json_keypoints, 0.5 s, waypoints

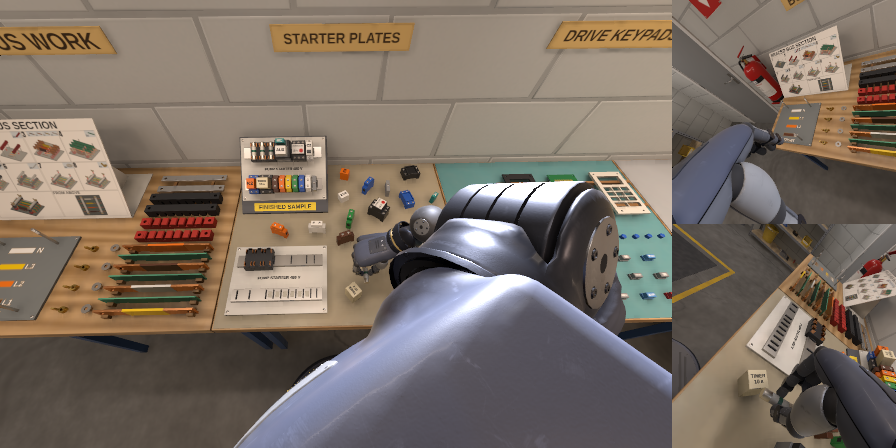R 235 -285 93, 0 0 -100, 68 74 0, 1, tips 15 36 124, 16 59 125, 7 45 63, -10 42 56, -22 42 51. L 494 359 431, 0 0 -100, -100 0 0, 96, tips 15 12 123, 21 -106 124, 4 -106 125, -13 -107 122, -28 -104 102. Base. Head -44 57. Camera 100 -48 728, 39 -37 -84, -69 -72 0
{"right": {"points": [235.0, -285.1, 213.2, 228.0, -292.5, 93.2, 242.0, -277.2, 93.2], "thumb": [15.1, 36.1, 124.3], "index": [16.3, 59.1, 125.2], "middle": [6.6, 44.8, 63.0], "ring": [-9.7, 41.7, 55.9], "little": [-21.9, 41.8, 50.8]}, "left": {"points": [494.1, 358.8, 550.8, 436.0, 358.6, 430.8, 552.0, 358.7, 430.8], "thumb": [15.0, 12.0, 123.1], "index": [21.1, -105.6, 124.2], "middle": [4.0, -106.2, 125.3], "ring": [-12.6, -106.9, 121.5], "little": [-28.1, -104.4, 102.2]}, "base": [0.0, 0.0, 0.000], "head": [-0.768, 1.003]}

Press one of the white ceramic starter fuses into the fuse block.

{"right": {"points": [334.1, -217.3, 214.7, 327.6, -224.3, 94.6, 341.1, -209.5, 94.7], "thumb": [17.0, 53.0, 118.6], "index": [18.6, 43.2, 119.4], "middle": [6.6, 44.8, 62.9], "ring": [-10.6, 43.2, 55.4], "little": [-21.6, 41.9, 50.6]}, "left": {"points": [494.7, 358.9, 550.7, 436.5, 358.7, 430.7, 552.5, 358.9, 430.6]}}
